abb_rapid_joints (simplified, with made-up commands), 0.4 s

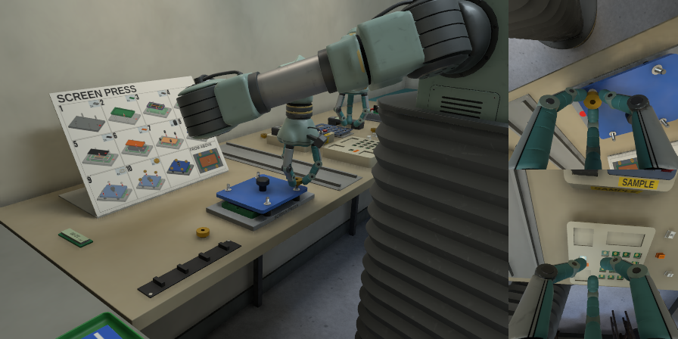R joints 93 37 -102 91 -116 95 -52, 542 -212 920, 0 0 -100, -24 -97 0, 25, tips 0 -20 147, 18 10 147, -18 10 146. L joints 63 45 -77 131 -150 121 151, 359 182 870, 0 0 -100, -33 94 0, 22, tips 0 18 146, 17 -10 146, -17 -10 146. Torso joints 376. Base. Camera -328 826 1229, 75 -57 -34, -60 -80 0
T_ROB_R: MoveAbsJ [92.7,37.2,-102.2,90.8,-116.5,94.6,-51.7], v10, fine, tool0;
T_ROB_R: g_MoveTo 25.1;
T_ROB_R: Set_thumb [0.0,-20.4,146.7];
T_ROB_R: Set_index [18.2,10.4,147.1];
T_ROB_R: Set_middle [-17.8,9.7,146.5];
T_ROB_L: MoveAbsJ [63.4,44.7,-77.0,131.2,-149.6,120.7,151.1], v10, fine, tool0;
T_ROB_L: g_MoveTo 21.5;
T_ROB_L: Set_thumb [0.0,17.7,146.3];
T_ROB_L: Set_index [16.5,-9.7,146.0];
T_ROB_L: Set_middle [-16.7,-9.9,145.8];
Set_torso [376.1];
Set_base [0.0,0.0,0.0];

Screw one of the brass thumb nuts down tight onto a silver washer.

T_ROB_R: g_MoveTo 25.2;
T_ROB_R: Set_thumb [0.0,-19.7,146.6];
T_ROB_R: Set_index [17.9,9.8,147.1];
T_ROB_R: Set_middle [-17.9,9.5,146.5];
T_ROB_L: MoveAbsJ [64.4,44.9,-79.9,130.7,-148.5,117.3,141.3], v30, fine, tool0;
T_ROB_L: g_MoveTo 6.9;
T_ROB_L: Set_thumb [0.0,8.4,142.1];
T_ROB_L: Set_index [4.1,-2.3,139.7];
T_ROB_L: Set_middle [-4.9,-3.0,139.9];
Set_base [-0.1,0.1,0.0];
